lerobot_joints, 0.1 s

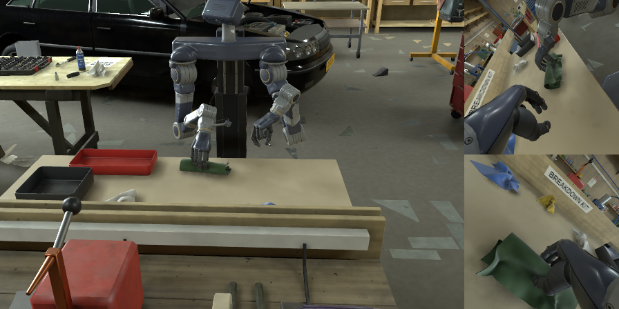R joints -39 -3 4 123 -27 -87 37, 388 -88 855, 8 -1 -100, 99 -15 8, 22, tips 16 29 124, 21 67 125, 4 66 126, -12 63 122, -28 63 110. L joints 40 33 -32 118 62 -115 -43, 385 162 962, 9 2 -100, -27 96 0, 22, tips 15 -29 124, 24 -65 125, 6 -66 125, -10 -40 66, -22 -39 60. Torso joints 563. Base. Camera 2168 138 1744, -90 -5 -43, -5 100 -1
{"right_j1.pos": -39.3, "right_j2.pos": -2.7, "right_j3.pos": 3.8, "right_j4.pos": 122.7, "right_j5.pos": -27.3, "right_j6.pos": -87.5, "right_j7.pos": 37.2, "right_grip.pos": 23, "right_thumb_x.pos": 15.7, "right_thumb_y.pos": 29.2, "right_thumb_z.pos": 124.1, "right_index_x.pos": 20.9, "right_index_y.pos": 66.8, "right_index_z.pos": 125.2, "right_middle_x.pos": 3.6, "right_middle_y.pos": 66.4, "right_middle_z.pos": 125.8, "right_ring_x.pos": -12.3, "right_ring_y.pos": 62.7, "right_ring_z.pos": 122.0, "right_little_x.pos": -27.6, "right_little_y.pos": 63.1, "right_little_z.pos": 109.5, "left_j1.pos": 39.8, "left_j2.pos": 32.6, "left_j3.pos": -32.3, "left_j4.pos": 117.6, "left_j5.pos": 62.2, "left_j6.pos": -115.2, "left_j7.pos": -42.5, "left_grip.pos": 23, "left_thumb_x.pos": 14.9, "left_thumb_y.pos": -28.7, "left_thumb_z.pos": 124.4, "left_index_x.pos": 23.9, "left_index_y.pos": -65.2, "left_index_z.pos": 125.2, "left_middle_x.pos": 6.2, "left_middle_y.pos": -65.7, "left_middle_z.pos": 125.4, "left_ring_x.pos": -10.1, "left_ring_y.pos": -40.5, "left_ring_z.pos": 65.8, "left_little_x.pos": -21.6, "left_little_y.pos": -38.8, "left_little_z.pos": 59.5, "t1.pos": 563.0, "forward.pos": 0.0, "left.pos": 0.0, "turn_left.pos": 0.0}

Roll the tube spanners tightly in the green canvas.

{"right_j1.pos": -39.3, "right_j2.pos": -2.9, "right_j3.pos": 3.8, "right_j4.pos": 122.5, "right_j5.pos": -27.4, "right_j6.pos": -87.1, "right_j7.pos": 37.4, "right_grip.pos": 21, "right_thumb_x.pos": 14.9, "right_thumb_y.pos": 30.1, "right_thumb_z.pos": 124.4, "right_index_x.pos": 20.8, "right_index_y.pos": 64.9, "right_index_z.pos": 124.7, "right_middle_x.pos": 3.7, "right_middle_y.pos": 65.0, "right_middle_z.pos": 125.1, "right_ring_x.pos": -12.2, "right_ring_y.pos": 61.3, "right_ring_z.pos": 121.6, "right_little_x.pos": -27.5, "right_little_y.pos": 62.9, "right_little_z.pos": 109.5, "left_j1.pos": 39.8, "left_j2.pos": 32.7, "left_j3.pos": -32.3, "left_j4.pos": 117.5, "left_j5.pos": 62.2, "left_j6.pos": -115.2, "left_j7.pos": -42.5, "left_grip.pos": 23, "left_thumb_x.pos": 14.9, "left_thumb_y.pos": -28.4, "left_thumb_z.pos": 124.9, "left_index_x.pos": 24.1, "left_index_y.pos": -65.1, "left_index_z.pos": 125.6, "left_middle_x.pos": 6.2, "left_middle_y.pos": -65.7, "left_middle_z.pos": 125.7, "left_ring_x.pos": -10.1, "left_ring_y.pos": -40.5, "left_ring_z.pos": 65.8, "left_little_x.pos": -21.4, "left_little_y.pos": -38.8, "left_little_z.pos": 59.6, "t1.pos": 562.8, "forward.pos": 0.0, "left.pos": 0.2, "turn_left.pos": 0.0}
